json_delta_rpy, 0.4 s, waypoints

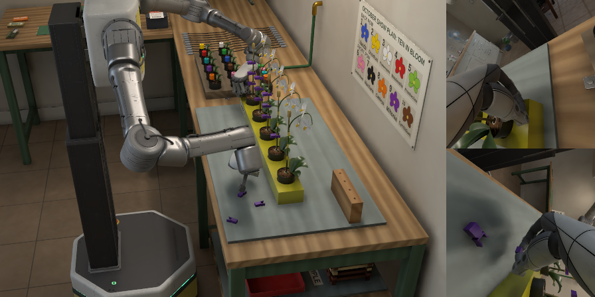R 455 -360 46, 57 41 -72, -61 79 -3, 0, tips 18 43 122, 19 66 123, 7 47 73, -11 44 65. L 527 148 64, 11 -17 -98, 87 50 1, 0, tips 19 -46 120, 20 -55 121, 7 -49 67, -11 -47 60. Base. Camera 133 -1901 1163, 12 83 -54, 99 -16 -2

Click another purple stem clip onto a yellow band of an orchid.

{"right": {"position": {"x": 26.1, "y": -39.7, "z": 63.6}, "rotation": {"roll": -4.0, "pitch": -3.5, "yaw": -22.5}, "thumb": {"thumb_x": 2.5, "thumb_y": 20.8, "thumb_z": -10.0}, "index": {"index_x": 3.5, "index_y": -18.8, "index_z": -8.8}, "middle": {"middle_x": 0.0, "middle_y": 0.5, "middle_z": -4.0}, "ring": {"ring_x": 0.0, "ring_y": 1.5, "ring_z": -4.0}}, "left": {"position": {"x": -0.2, "y": 0.6, "z": -9.4}, "rotation": {"roll": -0.2, "pitch": 0.0, "yaw": 0.0}, "thumb": {"thumb_x": 3.0, "thumb_y": -26.9, "thumb_z": -13.0}, "index": {"index_x": 4.8, "index_y": 22.8, "index_z": -15.1}, "middle": {"middle_x": 0.0, "middle_y": 0.8, "middle_z": 0.6}, "ring": {"ring_x": 0.0, "ring_y": -0.1, "ring_z": 0.0}}}
